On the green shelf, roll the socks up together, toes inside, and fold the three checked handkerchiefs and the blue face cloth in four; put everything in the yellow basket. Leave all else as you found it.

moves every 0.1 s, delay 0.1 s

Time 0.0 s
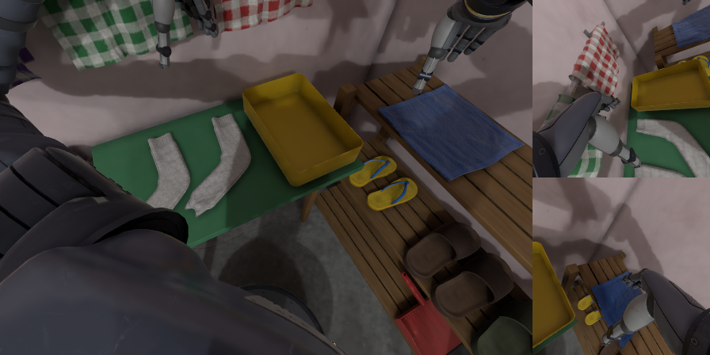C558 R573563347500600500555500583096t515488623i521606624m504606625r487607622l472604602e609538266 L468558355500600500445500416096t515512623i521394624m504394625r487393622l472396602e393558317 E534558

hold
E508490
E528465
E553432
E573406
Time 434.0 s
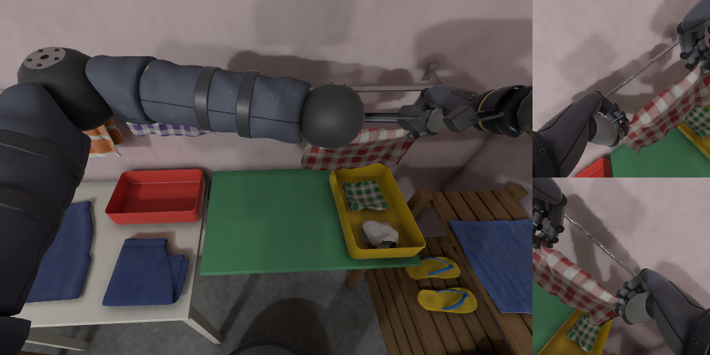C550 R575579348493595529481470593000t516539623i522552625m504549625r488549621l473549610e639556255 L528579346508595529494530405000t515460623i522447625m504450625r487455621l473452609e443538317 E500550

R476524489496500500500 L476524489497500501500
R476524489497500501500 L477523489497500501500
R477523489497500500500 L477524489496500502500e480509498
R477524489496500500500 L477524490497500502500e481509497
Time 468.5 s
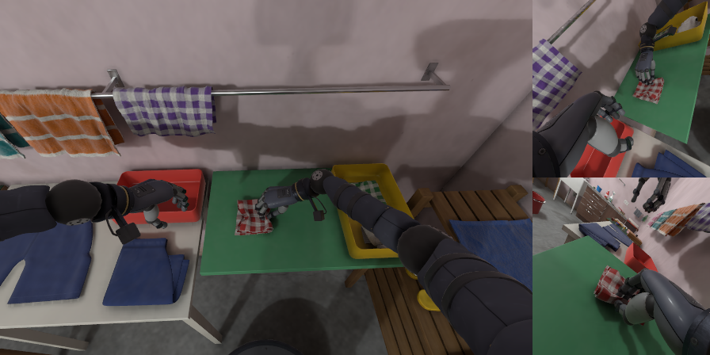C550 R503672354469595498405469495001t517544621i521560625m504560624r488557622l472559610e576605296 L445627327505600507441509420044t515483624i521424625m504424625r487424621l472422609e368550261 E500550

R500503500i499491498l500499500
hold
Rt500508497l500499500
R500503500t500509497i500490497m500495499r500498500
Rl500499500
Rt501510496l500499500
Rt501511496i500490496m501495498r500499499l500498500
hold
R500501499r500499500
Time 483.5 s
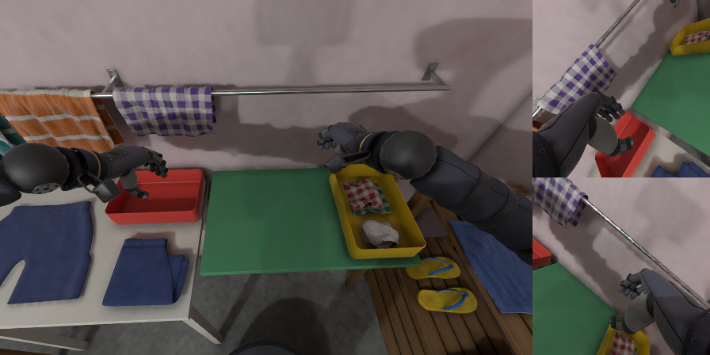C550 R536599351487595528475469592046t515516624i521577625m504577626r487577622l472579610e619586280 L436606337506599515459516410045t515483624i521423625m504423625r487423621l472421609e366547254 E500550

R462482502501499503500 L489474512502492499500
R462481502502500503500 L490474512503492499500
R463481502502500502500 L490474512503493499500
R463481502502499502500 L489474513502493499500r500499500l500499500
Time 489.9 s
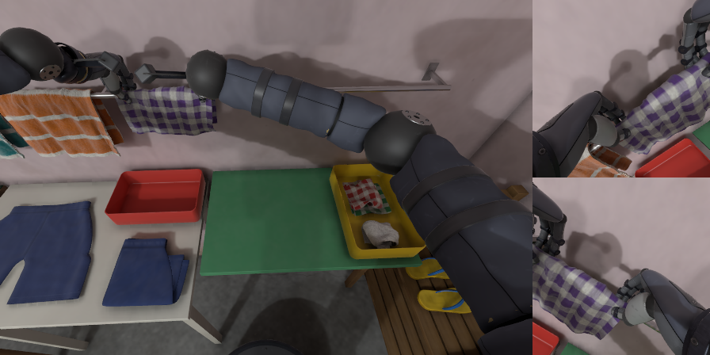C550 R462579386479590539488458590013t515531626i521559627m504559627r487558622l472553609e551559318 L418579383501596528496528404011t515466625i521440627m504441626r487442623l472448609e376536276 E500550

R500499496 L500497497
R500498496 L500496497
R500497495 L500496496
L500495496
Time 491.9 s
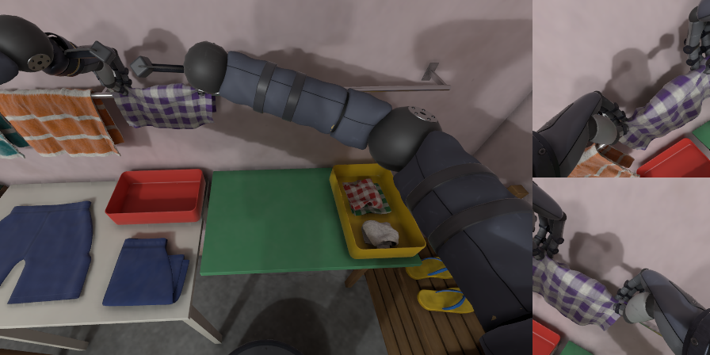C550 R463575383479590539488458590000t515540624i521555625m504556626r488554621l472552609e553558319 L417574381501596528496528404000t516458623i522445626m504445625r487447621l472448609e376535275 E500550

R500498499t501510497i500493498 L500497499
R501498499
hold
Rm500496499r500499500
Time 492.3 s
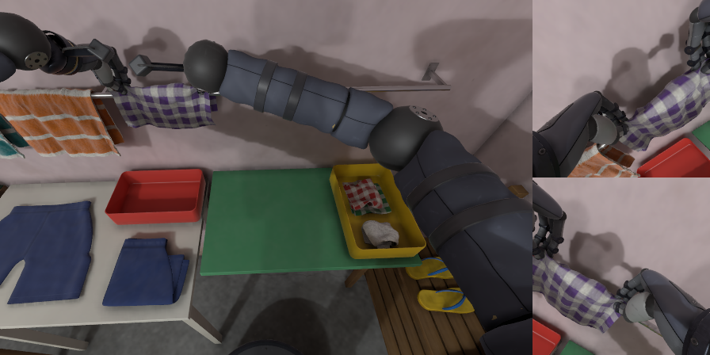C550 R463574383479590539488458590000t516541624i522554626m504553625r488553621l472552609e553557318 L417574381501596527496527404000t516458623i522445626m504445625r487447621l472448609e376535274 E500550

Ri499492497
L500499500
Rt500510496
Rr500499500
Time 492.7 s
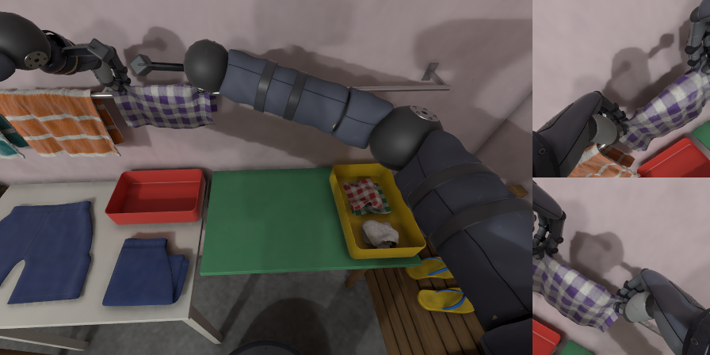C550 R463574383479590539488458590000t516541624i522554626m504552626r488552621l472552609e553557318 L417574381501596527496527404000t516458623i522445626m504445625r487447621l472448609e376535274 E500550

hold
hold
hold
Rr500499500
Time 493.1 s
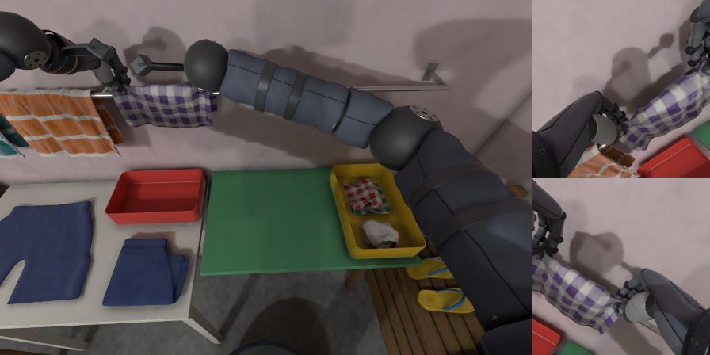C550 R463574383479590539488458590000t516541624i521554626m504552626r488551621l472552609e553557318 L417573381501596528496528404000t516458623i522445626m504445625r487447621l472448609e376535274 E500550

hold
hold
R500499499
R500495498t501514495i499490497m500495498r500499499 L501496498t501487495i499509496m500504499r500501500
R501491496t501515494i499489496 L501491495t501486495
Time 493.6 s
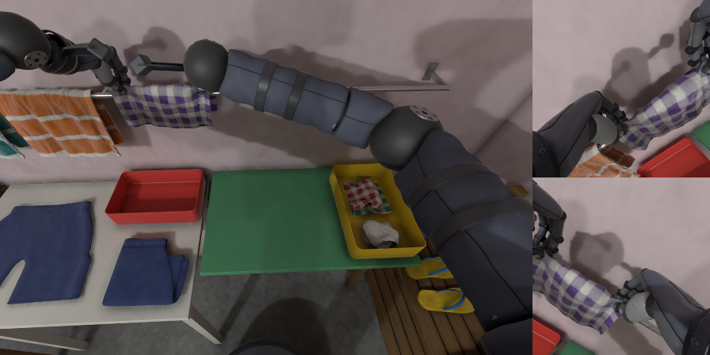C550 R463574382479590539488458590000t516541624i521554626m504552626r488550621l472552609e553557318 L417573381501596527496527404000t516458623i522445626m504445625r487447621l472448609e376535274 E500550

R501486494 L501486492
R502482491t501516494e503488501 L502483490500501499500i499510496r500501500
R503482488500499499500 L503483487m501504498
R504484486 L503485485501500500500
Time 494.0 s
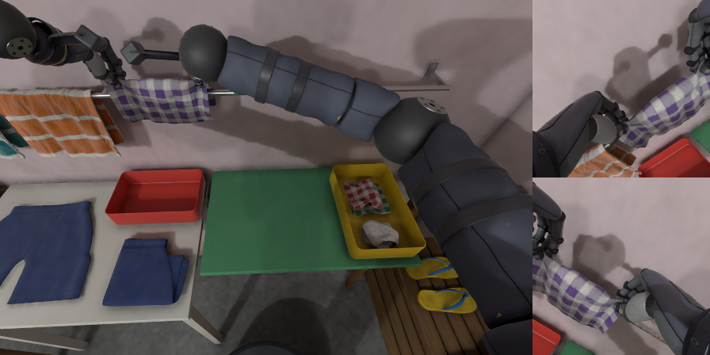C550 R464568379479590539488458590000t516541624i522554626m503551626r488549620l472552609e554554319 L418567377502596528496528404000t515457623i522445625m503445625r487448621l472448609e375534272 E500550

R505487483499500499500 L504488482502500500500r500501500
R506489480 L506489479502500500500
R508491478500500498500 L507492476503500500500
R509493476 L508495475503500500500r501501500
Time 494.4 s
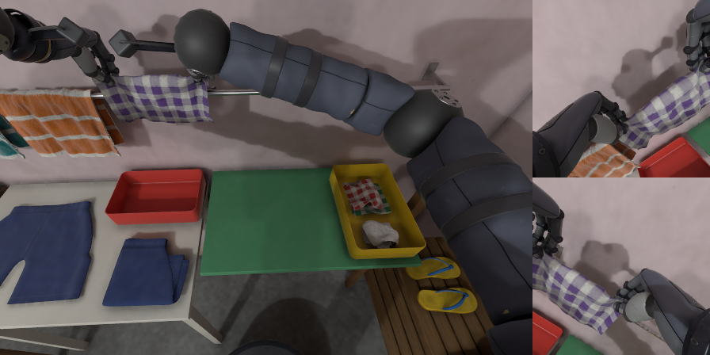C550 R466562371480590538487459590000t516542624i522554626m503552626r488549620l472552609e556551319 L420562369502595531496531405000t515457623i522445625m504445625r487449621l472448609e372534266 E500550

R511497476499500498500e510495500 L511497476502501500500
R513501477498500498500 L513501477501501500500e496500488
R515505479498500498500 L516506478501501500500
R518509479497500498500 L518508478
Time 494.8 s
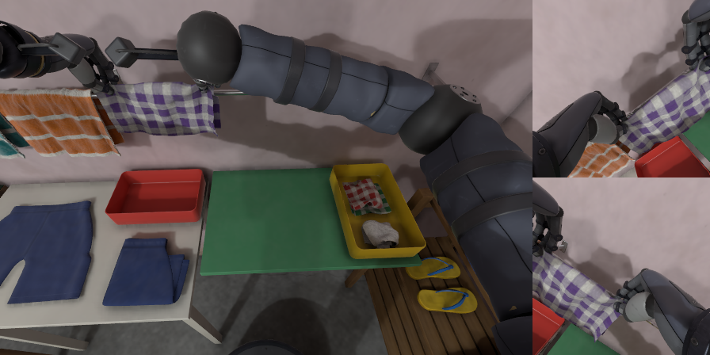C550 R472561361483591537486460591000t516542624i522554626m503552626r488549620l472552609e561550319 L425561359502594534495534406000t515457623i522445625m504445625r488450621l472448609e369536260 E500550

R519511479497500498500 L519511478499501500500
R520512479497499498500 L520512479499502500500
R521514480497499498500 L521514480
R521515482497500498500 L521515482500501500500
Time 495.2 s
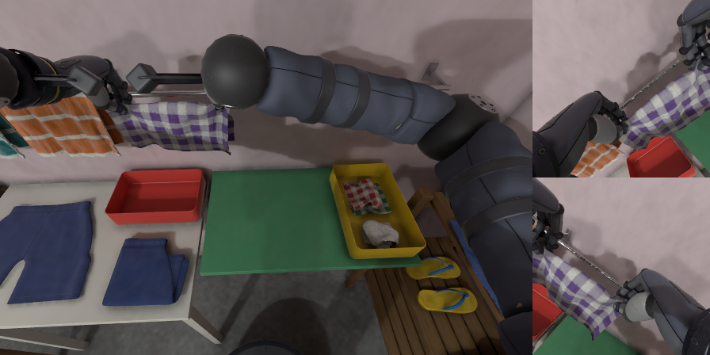C550 R480566352485593534484464592000t516542624i522554626m503552626r488549620l472552609e568553319 L434566349503594534493534406000t515457623i522445625m504445625r488450621l472448609e369537258 E500550

R521517485497500498500e519507496 L522518485499501500500
R522519488497500498500e521508495 L523520487497501499500
R523522490497500498500e523511494 L523521490496500499500
R524523491497500499500e524512492 L523522492496500500500
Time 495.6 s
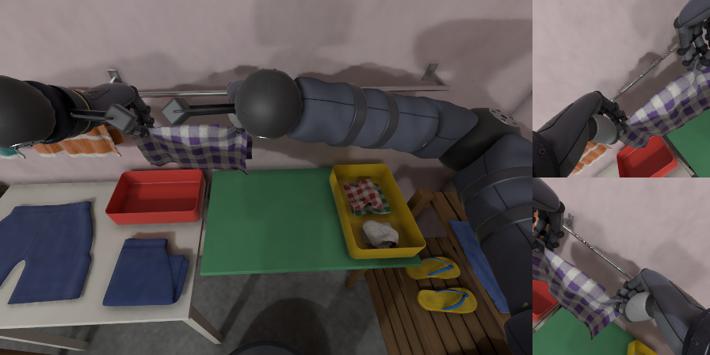C550 R490575345488595530483468593000t516542624i522554626m503552626r488549620l472552609e577557317 L444575343504595532493532405000t515457623i522445625m504445625r488450621l472448609e370537262 E500550

R524522492497500499500 L524523492497500500500
R524522492497500498500 L524523491497500499500
R523523492497500498500 L524523491497500499500
R523523492497500499500 L523523492497500500500e514499526
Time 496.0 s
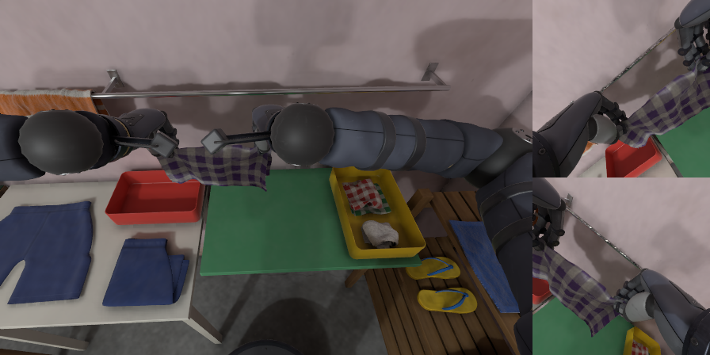C550 R501585341490596526482473595000t516542624i522554626m503552626r488549620l472552609e588562313 L454585339505596527493527404000t515457623i522445625m504445625r488450621l472448609e374536272 E500550

R523523492496500499500 L523523492497500500500e517500527
R523523492496499498500 L524523492496500500500e517502527
R523523493497499498500 L523523493496500499500e519504526
R522523493497500499500 L521523493497500499500
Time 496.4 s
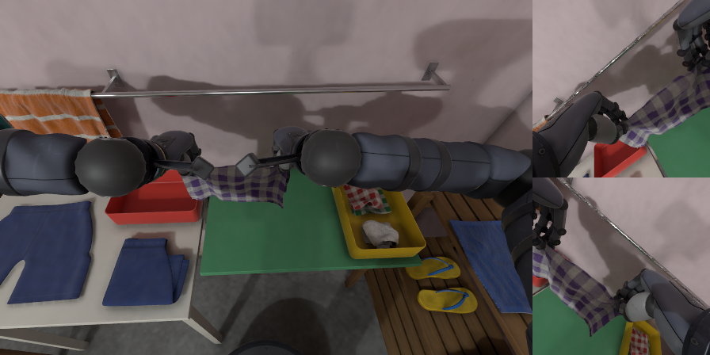C550 R511595338492597521481478596000t516542624i522554626m503552626r488549620l472552609e599567307 L465595335505597522493522403000t515457623i522445625m504445625r488450621l472448609e381537284 E500550

R520523493497501499500 L520523493497500500500
R519523494497501499500 L518523494497500500500
R518524495496501500500e519505484 L518523495496500500500
R517524495496500500500 L517523496496499500500
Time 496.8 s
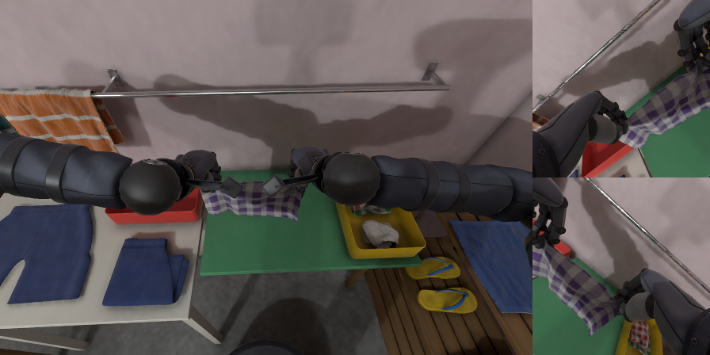C550 R520606335493598516482483597000t516542624i522554626m503552626r488549620l472552609e608572300 L474606332506598517493517402000t515457623i522445625m504445625r488450621l472448609e390541294 E500550

R517523496496500500500 L517524495497499500500e520511518
R518524495496501500500 L517524495497499500500
R518523495497501500500 L517523495496500500500
R517523495497501500500 L517523495496500500500
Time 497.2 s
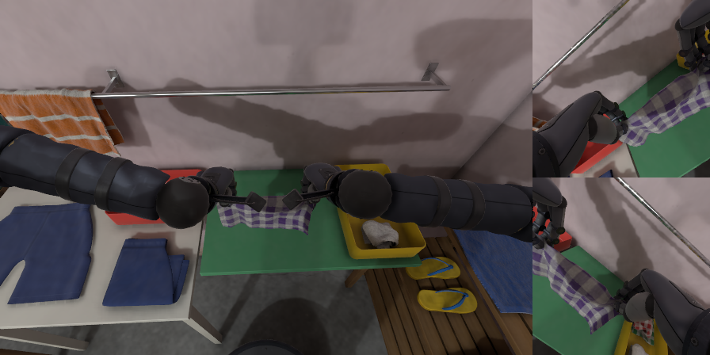C550 R528617333493599510483489598000t516542624i522554626m503552626r488549620l472552609e615574292 L482617330505599511494512401000t515457623i522445626m504445625r488450621l472448609e399546302 E500550

R517524496496501499500 L516523495497499499500
R516523496496500499500 L516523496497499499500e518515510
R513518496497500500500 L513519497497500500500e517511508
R510513497 L509513497498500500500e512508505
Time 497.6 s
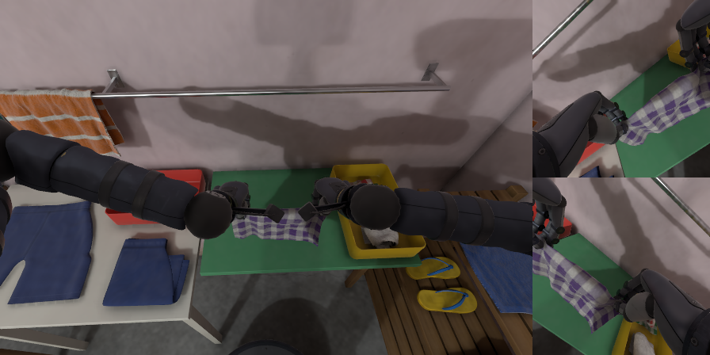C550 R535627331494600505483494598000t516542624i522554626m503552626r488549620l472552609e621576285 L489627328506600506495507400000t515457623i522445626m504445625r488450621l472448609e407554308 E500550

R505507499 L504506498
hold
hold
L500500500
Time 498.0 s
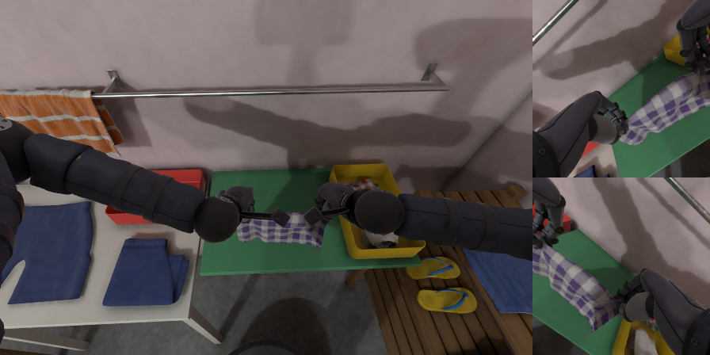C550 R537630330494600504483495598000t516542624i522554626m503552626r488549620l472552609e623576283 L491630328506600505495505400000t515457623i522445626m504445625r488450621l472448609e410556309 E500550

hold
hold
hold
hold
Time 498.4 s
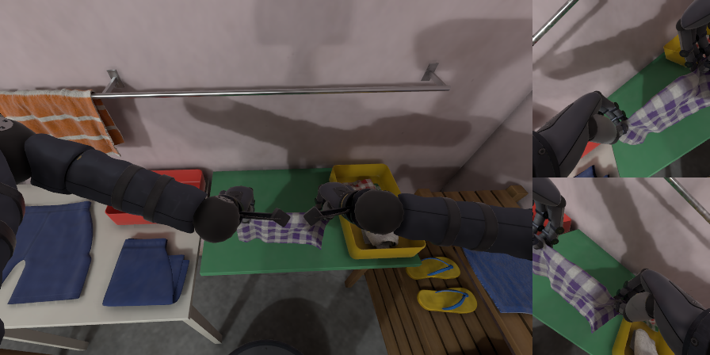C550 R537630330494600504483495598000t516542624i522554626m503552626r488549620l472552609e622576283 L491630328506600505495505400000t515457623i522445626m504445625r488450621l472448609e410556309 E500550

hold
hold
R501503500498500500500 L500503501498500500500
R501508501497501500500 L499508501497499500500
R500512503496501500500 L499513502496499500500
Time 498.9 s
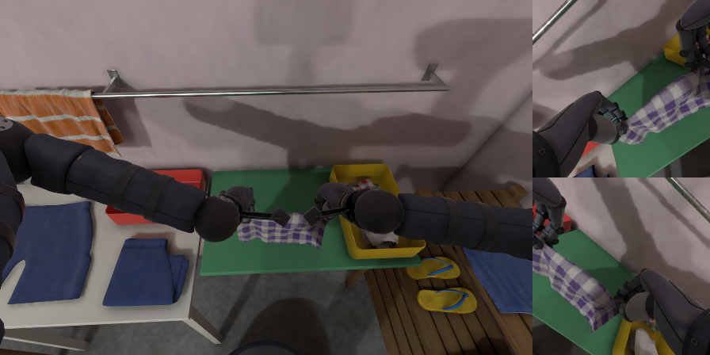C550 R537630330494600503483496599000t516542624i522554626m503552626r488549620l472552609e623576283 L491630328506600504495504400000t515457623i522445626m504445625r488450621l472448609e410556309 E500550

R500516503495500500500 L499516503495500500500
R500517503494500499500 L499517503494500500500
R500517503494501499500 L499517503494499500500
R500517504494501500500e495502506 L500516504494499500500e503504501
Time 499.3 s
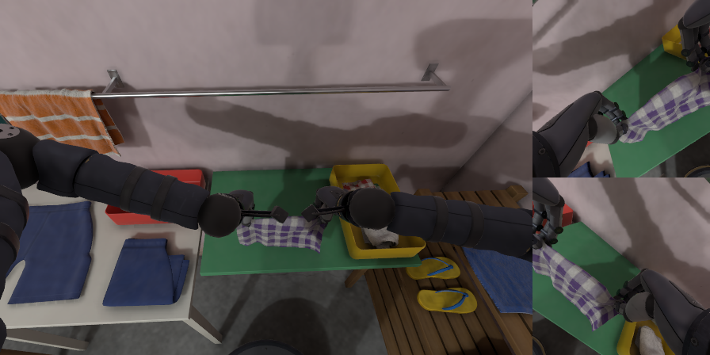C550 R537637331495600496484503599000t516542624i522554626m503552626r488549620l472552609e621578284 L490637328506600496496497400000t515457623i522445626m504445625r488450621l472448609e410560309 E500550

R501516505494501500500 L500516505494500500500e502503501
R501515507494501500500 L499515507494500499500e501503500
R500515509494501501500m501495497 L499515509494499499500
R499514511494501501500 L498515510494498499500
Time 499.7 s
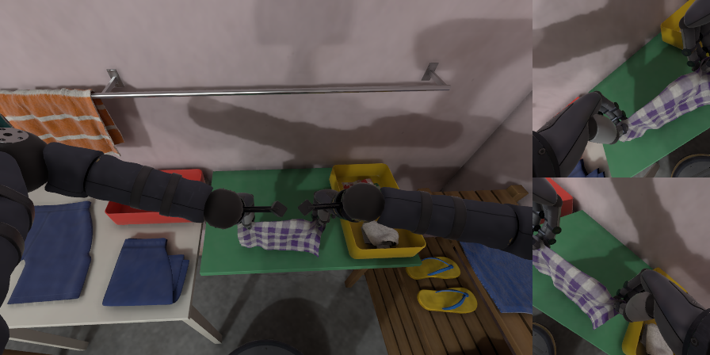C550 R537644333495599486486513598000t516542624i522554626m503552626r488549620l472552609e618579286 L490644331507599487497487401000t515457623i522445626m504445625r488450621l472448609e411561309 E500550

R500513511494502500500 L499514511494498499500
R500513512494502500500 L499513512494499498500
R500514512493501501500 L499513512493499498500
R500513512493501501500 L499514512493499499500
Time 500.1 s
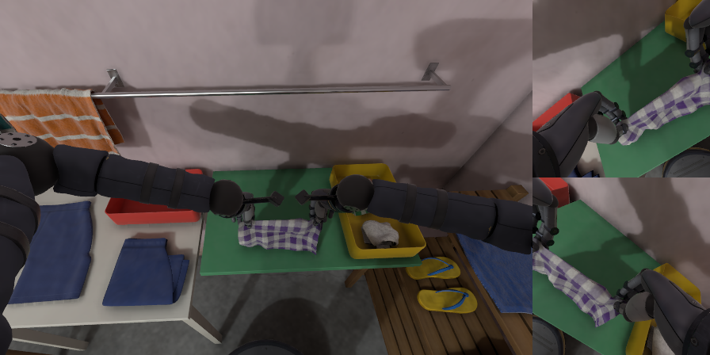C550 R537650338493597477488522597000t516542624i522554626m504552625r488549620l472552609e614581290 L490650335509597478499478402000t515457623i522445626m504445625r488450621l472448609e412564309 E500550

R500513512494501500500 L499513513494499499500
R500513513494501500500 L499513513494499499500
R499513513493501500500 L499513512493499499500
R499513513493500500500 L499513512493499499500e510504503
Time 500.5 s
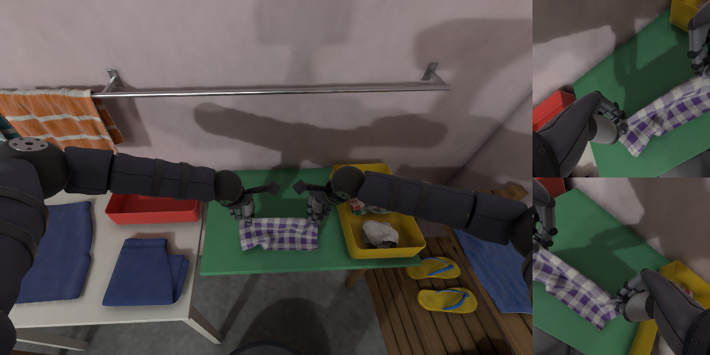C550 R537656343492594467489532594000t516542624i522554626m504552625r488549620l472552609e609583293 L490656340511594468500468405000t515457623i522444626m504445625r488450621l472448609e415566310 E500550

R500513513493500500500 L499512513493500499500
R500513513493501500500 L499512514493500499500
R500512513494501500500 L499512514494499499500
R499511514494500500500 L499512514494500500500
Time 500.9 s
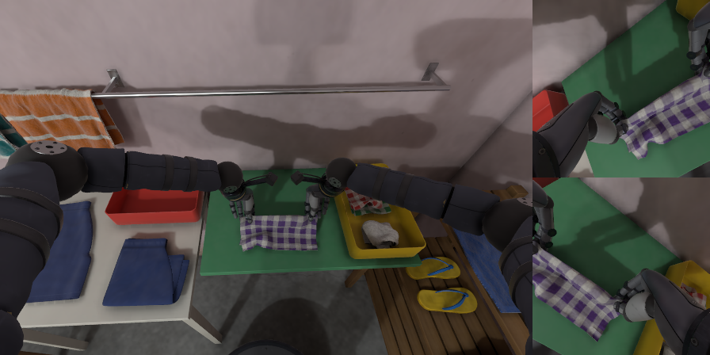C550 R536662348492590456490543590000t516542624i522554626m504552625r488549620l472552609e602585298 L489662346513590457500457410000t515456623i522444626m504445625r488450621l472448609e420569311 E500550

R499511514494499500500 L499511514494501500500
R500510515495499500500 L499510515495501500500
R500509516496500499500 L499509516496500500500
R499507516498500499500 L499507515
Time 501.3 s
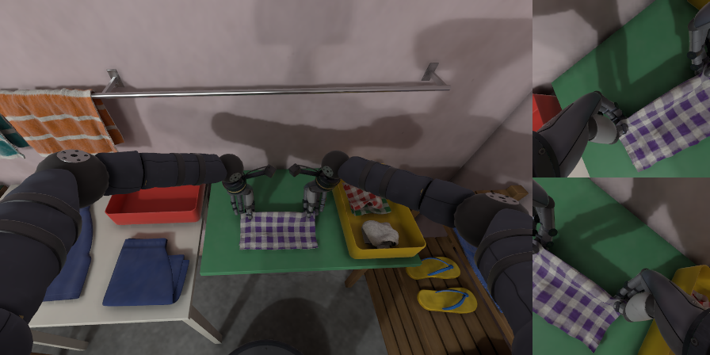C550 R536667354492585448489551585000t516542624i522554626m504552625r488549620l472552609e594587302 L489667352513585449499449414000t515456623i522444626m504445625r488450621l472448609e426574311 E500550

R499505516501500500500 L499505515501500500500
R499503516504500500500 L499504516503500500500
R500502515505501500500e493498505 L499502516505499500500
R500501513504501500500 L499501513505499501500
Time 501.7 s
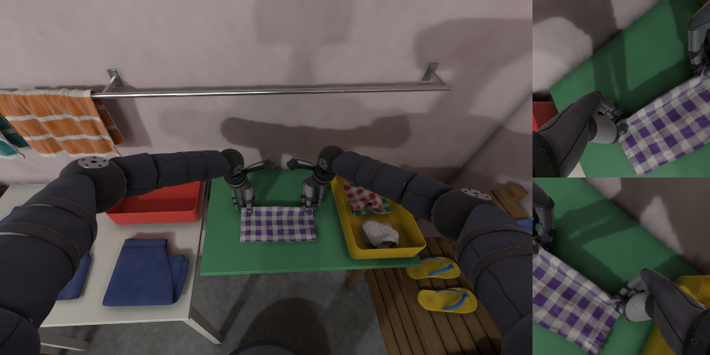C550 R536669362493585448489551585000t516542624i522554626m504552625r488549620l472552609e587588304 L489669359513585449499449414000t515456623i522444626m504445625r488450621l472448609e431578311 E500550

R500501509503500500500 L499501509
R500501504502500500500 L500501505502500500500
R500500501 L500500501
hold
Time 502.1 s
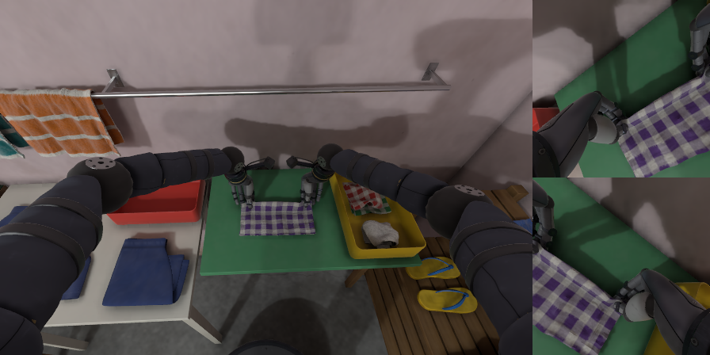C550 R535670366492587452489547588000t516542624i522554626m504552625r488549620l472552609e585587305 L488670363513587453500453412000t515456623i522444626m504445625r488450621l472448609e433578312 E500550

hold
R500500500502500500500 L500500500501500500500
R500500501503500500500t501510496i498492497m501497498r500502501l500502500 L500500501503500500500t501492497i498507498m500503499r499498500l500498501e499495502
R500500501505501500500t500501499i499499498m500503499r500507501l499506500 L499499502505499500500t500501500i499502499m500499500r499494500l499494501
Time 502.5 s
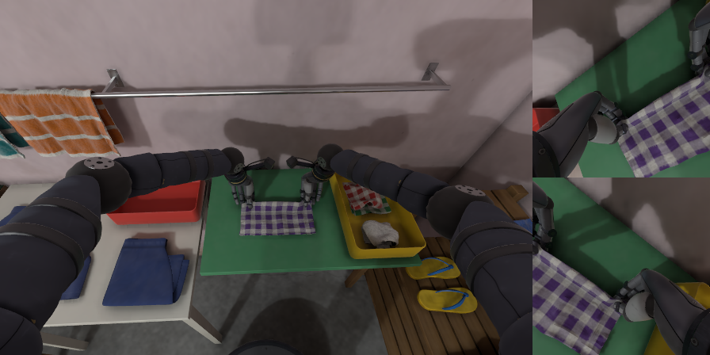C550 R535670366492588453490546588000t516542624i522554626m504552625r488549620l472552609e585587305 L488670363513588454500454411000t515456623i522444626m504445625r488450621l472448609e433578312 E500550

R500499502507501501500t499495501i499502499m500505500r500508501l500506500 L499499502507499500500t500508501i499498500m500496500r499491500l500492500
R500499501507501501500t499489501i500507499m500509500r500510500l500508500 L499500502507499501500t500511501i500494499m500493500r500491500l500490500
R500499501507501500500t500491501i500505500m500506500r500505500 L500500502507499501500t500509501i500496500m500496500r500496501l500495500
R500499502508501500500t500491500i500508500m500507500r500507500l500508500 L500499502508499500500t500508500i500493500m500495500r500494501l500493500
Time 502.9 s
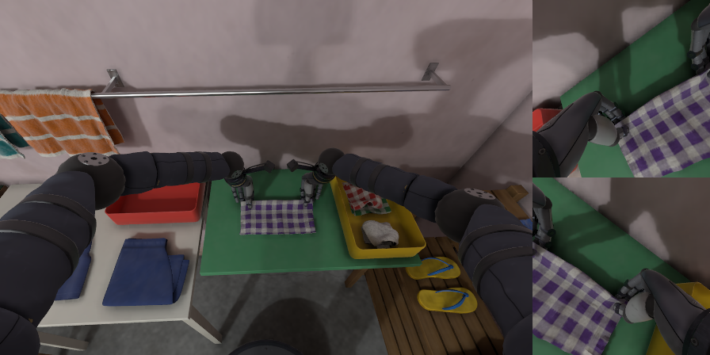C550 R535670367491592461490538592004t515538624i521557625m504557625r488557621l472558609e589588304 L488670365513592463501462407006t515463624i521442625m504441625r487442621l472440609e431576312 E500550

R499499502508500501500t500496500i500503500m500503500r500504500l500505500 L500499502507499500500t500504500i500496500l500496500
R499499501507500501500t500495500i500506500m500506500r500507500l500507500 L500499502507499500500t500505500i500494500m500494500r500493500l500494500
R500499501506501500500i500503500m500504500r500504500 L500499502507499500500i500497500m500496500r500496500
R500499501506501500500t500495500i500506500m500506500r500506500l500506500 L500499501506499500500t500505500i500495500m500495500r500495500l500495500
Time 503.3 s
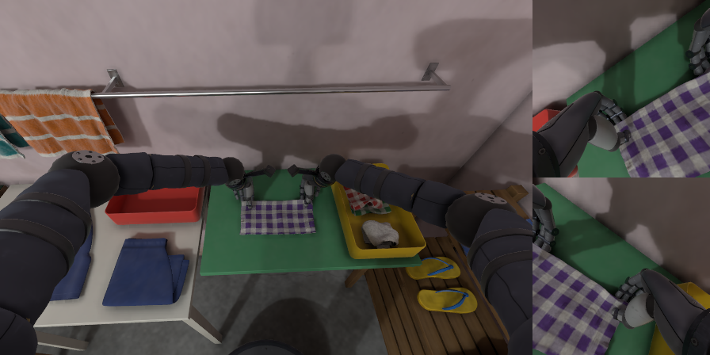C550 R535669368490596472491527596019t515530624i521564625m504564625r488564621l472566609e593588302 L488670366513596474503473404020t515470624i521436625m504436625r487435622l472433609e429574312 E500550

R500498502507501501500i500503500r500503500 L500498501506500500500
R500498502507501501500t500494500i500506500m500505500r500505500l500505500 L499498502506500501500t500506500i500494500m500495500r500495500l500494500e499497501
R500497501506501500500t500496500i500503500 L500497501506499501500t500504500i500497500l500497500
R500496500505500500500t500495500i500505500m500505500r500505500l500505500 L501496500506499500500t500505500i500495500m500495500r500495500l500495500
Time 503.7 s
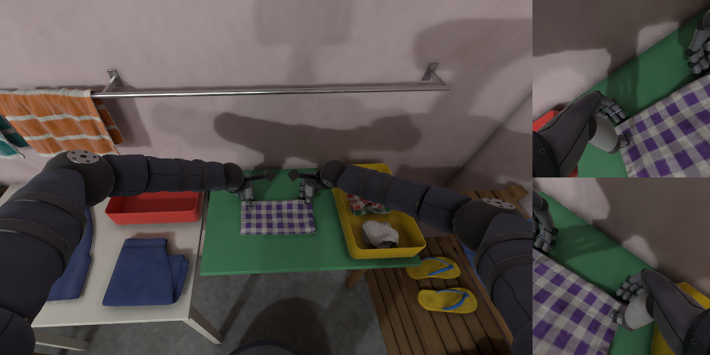C550 R535669370489598482492517598030t515525624i521569625m504570625r488570621l472572609e595589300 L488669367513598483503482402030t515475624i521430625m504431625r487430622l472428609e427574312 E500550

R500494500505500500500t500496500e506497498 L500494500505499500500t500504500
R500491500504501500500i500503500m500503500r500503500l500503500 L499491500504499500500i500497500m500497500r500497500l500497500
R500489500503501500500t500497500i500502500m500502500r500502500l500502500 L499489499503500500500t500503500i500498500m500497500r500498500l500498500
R500488498i500502500r500502500 L499487498502500500500m500498500l500498500
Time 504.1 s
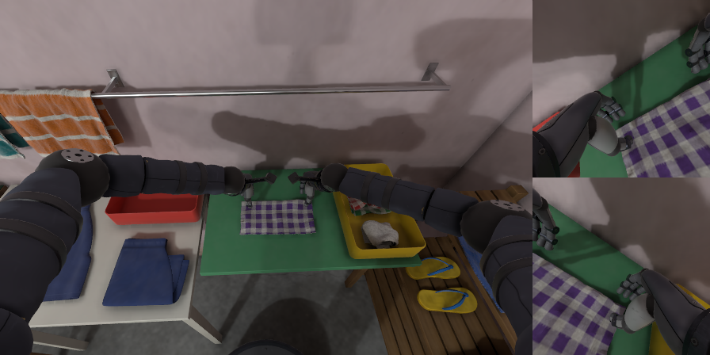C550 R535666370489599490493510599040t515519624i521574625m504575625r488575621l472577609e598588299 L488667368513599491505490401040t515481624i521426625m504426625r487425622l472423609e425573311 E500550

R500486497502499500500 L498485498502500500500i500499500
R500485497502496500500 L496484496502501500500
R500485496502493500500 L494484494502503501500e487486499
R499485495503491500500 L492483494503504501500e487486499
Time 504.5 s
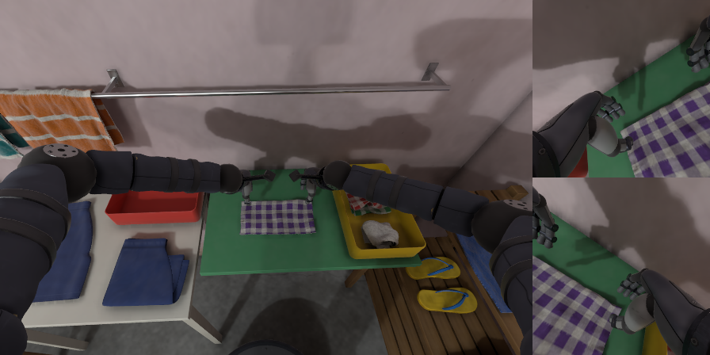C550 R535660369489599493491506599043t515518624i521576625m504576625r488577621l472578609e601586298 L487660367513599494504494400043t515482624i521424625m504424625r487424622l472421609e421570311 E500550

R499486495503490500500 L492482493503504501500
R499487495503490500500 L490483492502504501500
R500489495503490500500 L489484491502504500500
R500492494502488500500 L488486491502505500500
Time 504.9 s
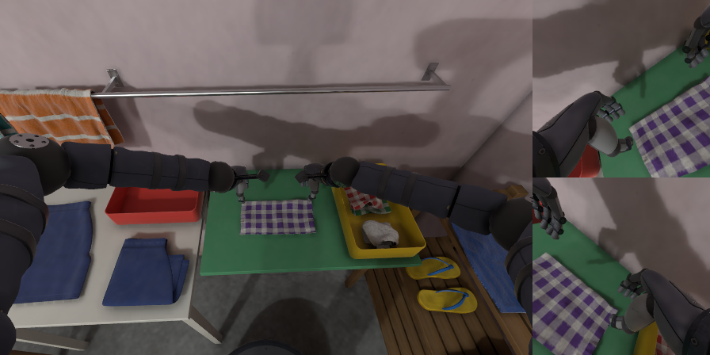C550 R535654367490599496477502597043t515518624i521576625m504576625r488577621l472578609e606583296 L483652364511599498498498400043t515482624i521424625m504424625r487424622l472421609e414564310 E500550

R501496494502486500500i500499500 L487488490502505501500
R501500494502486500500r500499500 L486490490502505501500
R502503494502486500500e505490501 L485491489501506501500e482489491
R501504494501485499500e503489502 L485491488501506501500e482488492
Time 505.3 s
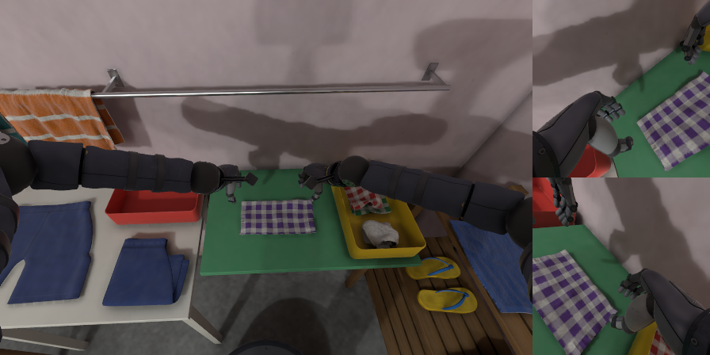C550 R535652365491600497458498591043t515518624i521576625m504576625r488577621l472578609e609580295 L477647360510600501491502400043t515482624i521424625m504424625r487424622l472421609e405560306 E500550

R501504494501484499500t501501500l500499500e502492502 L485491489501505501500
R501505493501485500500t501505500i500498500m500499500e502493501 L484492489501505501500
R502504494502485500500t500501500i500501500m500501500 L485492488502506500500
R502504494502485500500i500500501m500499500 L485492488501506500500
